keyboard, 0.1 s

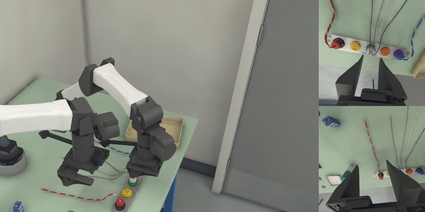R -212 835 723, -3 100 1, 30 0 95, 75. L -31 892 796, 4 100 2, 33 -3 94, 44. Camera 955, 3 62 79, 100 -5 0

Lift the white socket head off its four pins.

L> a1 f7 s1
